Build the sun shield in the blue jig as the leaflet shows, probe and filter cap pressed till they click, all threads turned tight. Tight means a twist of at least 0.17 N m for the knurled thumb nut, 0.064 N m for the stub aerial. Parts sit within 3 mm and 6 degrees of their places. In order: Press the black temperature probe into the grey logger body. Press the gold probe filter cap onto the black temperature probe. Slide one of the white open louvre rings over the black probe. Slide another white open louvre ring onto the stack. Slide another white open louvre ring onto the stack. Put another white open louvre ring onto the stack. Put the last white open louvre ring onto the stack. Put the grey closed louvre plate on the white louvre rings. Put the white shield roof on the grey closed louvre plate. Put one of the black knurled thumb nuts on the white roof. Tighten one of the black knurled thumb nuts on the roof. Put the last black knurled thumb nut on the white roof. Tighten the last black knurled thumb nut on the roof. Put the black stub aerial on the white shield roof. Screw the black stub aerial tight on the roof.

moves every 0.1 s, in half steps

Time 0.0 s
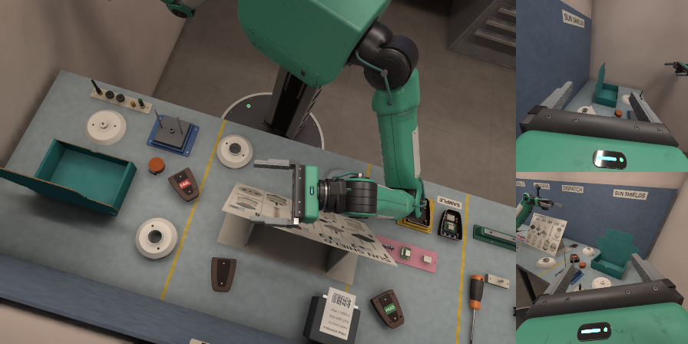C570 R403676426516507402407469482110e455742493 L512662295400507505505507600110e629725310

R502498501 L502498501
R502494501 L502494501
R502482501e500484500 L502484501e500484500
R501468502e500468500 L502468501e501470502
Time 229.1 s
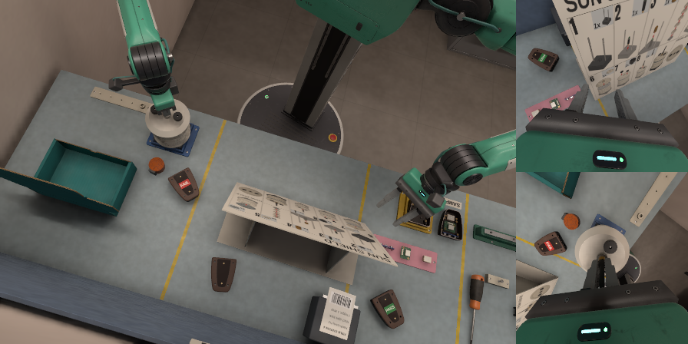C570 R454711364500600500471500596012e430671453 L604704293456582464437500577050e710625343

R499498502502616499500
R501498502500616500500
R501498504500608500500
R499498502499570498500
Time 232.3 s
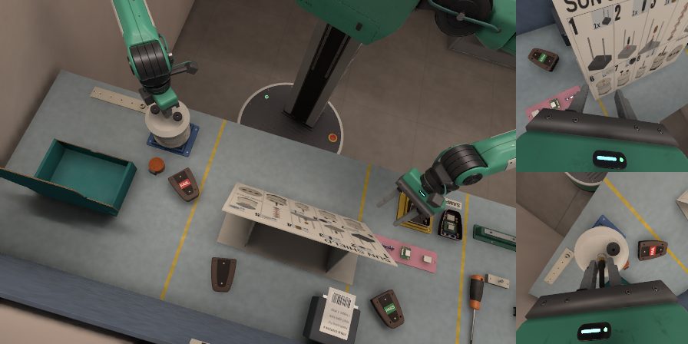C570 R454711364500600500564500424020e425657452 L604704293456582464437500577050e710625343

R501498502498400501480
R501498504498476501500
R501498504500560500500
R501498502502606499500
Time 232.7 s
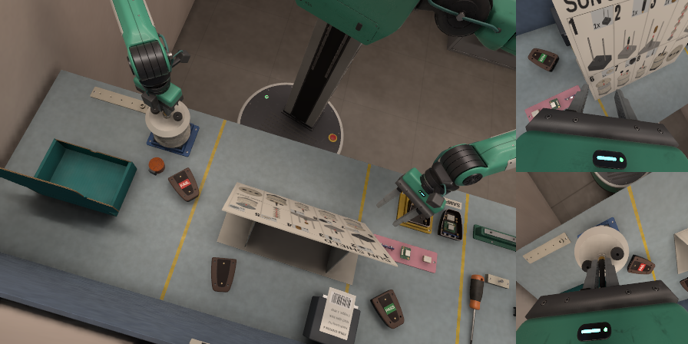C570 R454711365500600500579500439012e425656453 L603704293456582464437500577050e710625343

R501498502502616499500e503510497
R501498502502618499500
R501498502500616500500
R501498502502616499500
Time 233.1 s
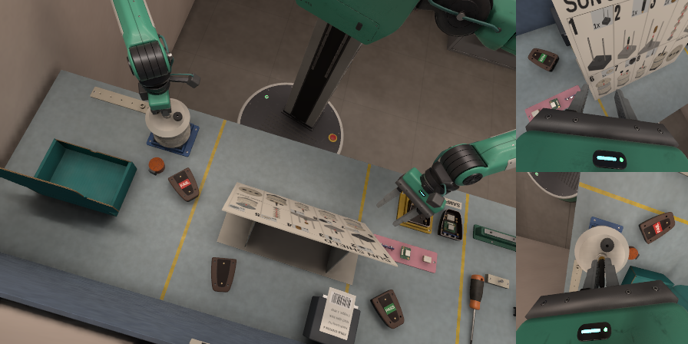C570 R454711365500600500517500401012e425658453 L603704293456582464437500577050e710624343

R501498502502616499500
R501498502502616499500
R501498504500616500500
R501498502500616500500
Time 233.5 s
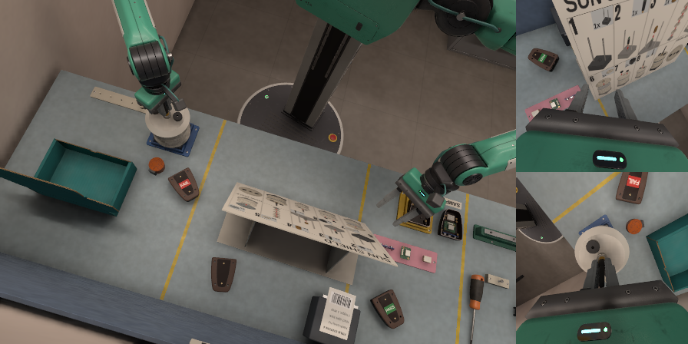C570 R454711364500600500439500421012e426662453 L604704293456582464437500577050e710624343

R501498502502616499500
R501498502501616498500
R501498502501616498500
R501498502502616499500
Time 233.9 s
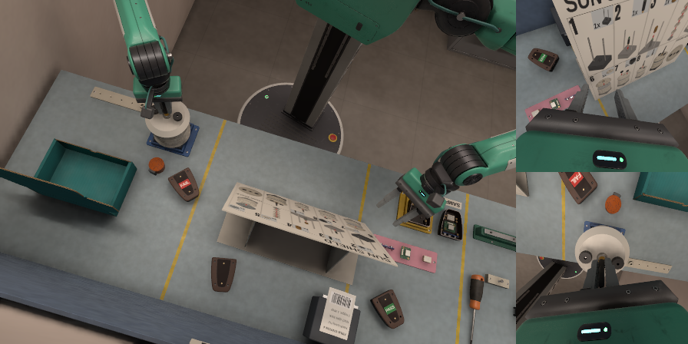C570 R454711364500600500400500502012e428665453 L604704293456582464437500577050e710624343

R501498502502616499500e505512496
R501498502502618499500
R501498502500618500500
R501498504500616500500
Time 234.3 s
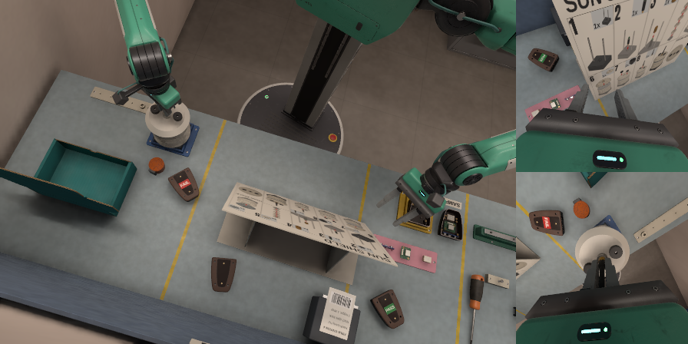C570 R454711364500600500434500576013e429668453 L603704293456582464437500577050e710624343

R501498504502616499500
R501498502502616499500
R501498502502618499500
R501498502500618500500
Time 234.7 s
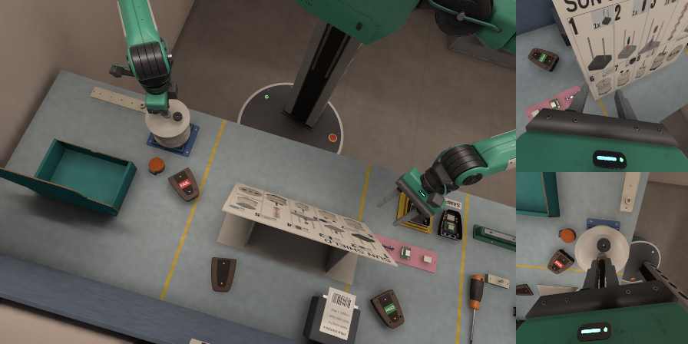C570 R454711365500600500511500599013e431672453 L604704293456582464437500577050e710624343

R501498502500610500500
R501498502500572500500
hold
hold
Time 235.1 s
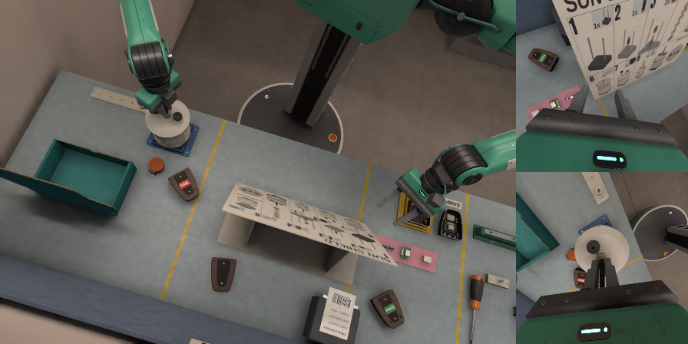C570 R454711365500600500559500580012e432676453 L604704293456582464437500577050e710624343

hold
R499498502500500500510
R501498502500500500508
hold
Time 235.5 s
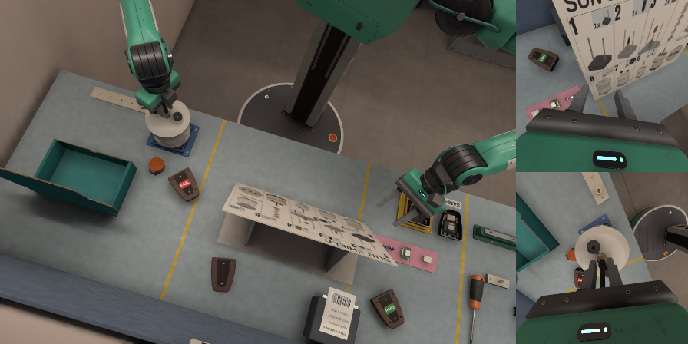C570 R454711364500600500559500580020e432676453 L604704293456582464437500577050e710624343

hold
R499484502
R499460502e485468492
R499436504e476448490
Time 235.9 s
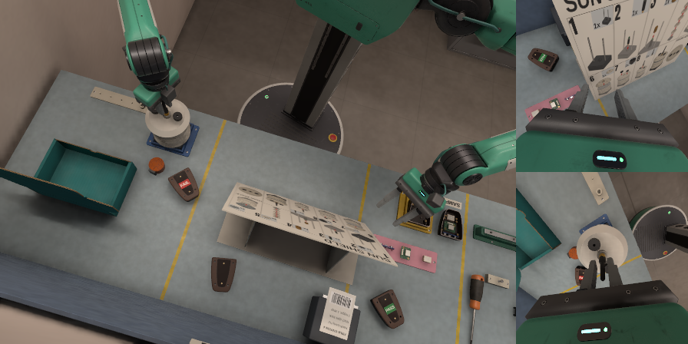C570 R454705364500600500559500580020e431673452 L604704293456582464437500577050e710625343

R499422504e476440488
R492422509496500501500e479442498
R479430512490500507500e480452518
R462448521482500511500
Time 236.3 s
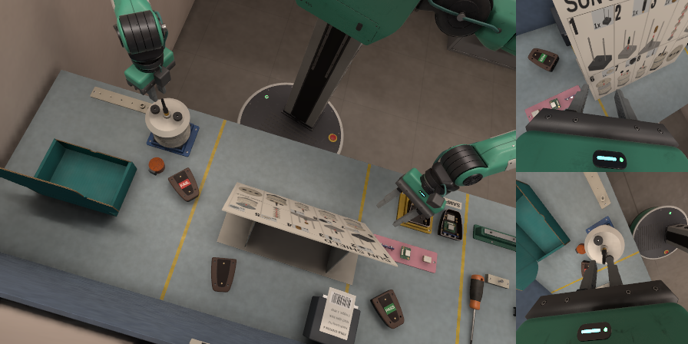C570 R451690366496600495559506580020e426661453 L604704293455582464437500577050e710625343

R450466529477500515500
R441478534474502518500
R439480534470502519500
R441480532470500519500
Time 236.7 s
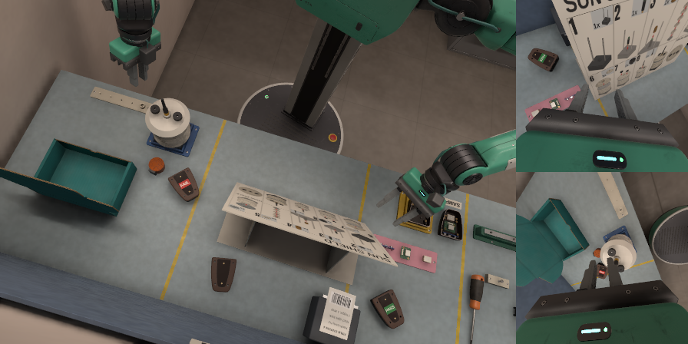C570 R439686372484596476558529576020e424657469 L603703293455582464437500577050e710624343

R442482531472500519500
R451484527477500515500
R464488521482500511500
R479490512490500507500
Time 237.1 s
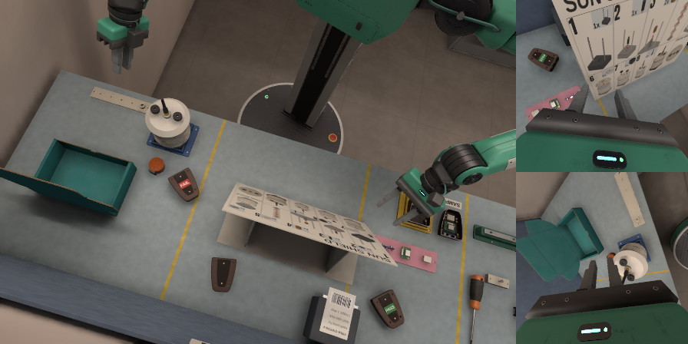C570 R430683377475589462554546571020e425651486 L604703293456582464437500577050e710625343

R491494505495500504500
hold
R501500502
hold
